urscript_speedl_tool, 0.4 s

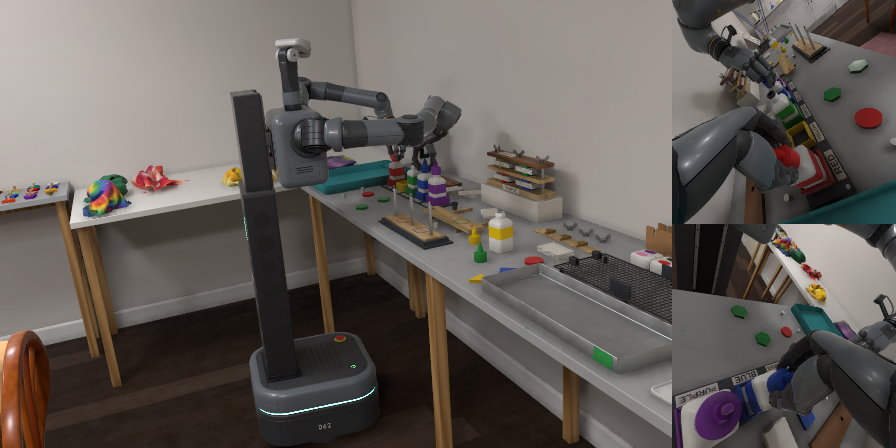R 285 538 2389, 0 100 0, -84 1 54, 30, tips 17 22 124, 25 69 125, 6 69 125, -13 40 67. L 194 540 2640, 0 100 0, -45 0 89, 28, tips 16 -23 124, 25 -67 125, 6 -68 124, -14 -43 56. Base. Camera 669, -3 29 96, 100 10 0

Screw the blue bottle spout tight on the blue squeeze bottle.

speedl(in_tool([-0.001, 0.001, 0.002, 0.00, 0.00, 0.00]), a=5) # right
rq_move(221) # right
set_thumb([0.003, 0.034, -0.010]) # right
set_index([-0.003, -0.018, -0.003]) # right
set_middle([0.000, -0.019, -0.004]) # right
set_ring([0.000, 0.000, -0.011]) # right
speedl(in_tool([0.000, 0.000, 0.000, -0.01, -0.02, 0.02]), a=5) # left
rq_move(219) # left
set_thumb([0.004, -0.007, -0.002]) # left
set_index([0.000, 0.000, 0.000]) # left
set_middle([0.000, 0.003, -0.001]) # left
set_ring([0.000, 0.000, 0.000]) # left
set_base([0.000, 0.000, 0.000])
